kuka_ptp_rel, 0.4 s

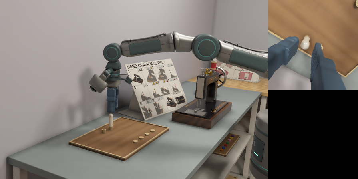R joints -1 69 34 0 78 7, 800 20 110, -1 0 -100, 10 99 0, 30. Torso joints 167. Base. Camera 593 1364 521, 8 -97 -23, -99 -10 5

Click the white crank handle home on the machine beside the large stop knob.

PTP_REL {A1 0.05, A2 0.07, A3 0.01, A4 0.00, A5 -0.07, A6 -0.05}
